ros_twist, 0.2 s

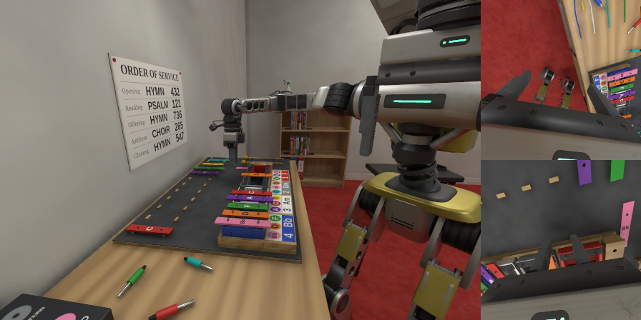R 322 -473 101, 0 0 -100, -69 -73 0, 38. L 436 140 284, 0 0 -100, 26 -97 0, 110. Base. Camera 732 220 351, -51 -81 -29, -84 54 -3

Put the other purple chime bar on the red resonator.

right_twist: {linear: {x: 0.078, y: -0.198, z: -0.045}, angular: {x: 0.00, y: 0.00, z: 0.00}}
right_gripper: {position: 0.038}
left_twist: {linear: {x: 0.000, y: 0.000, z: 0.000}, angular: {x: 0.00, y: 0.00, z: 0.00}}
left_gripper: {position: 0.110}
cmd_vel: {linear: {x: 0.000, y: 0.000}, angular: {z: 0.00}}
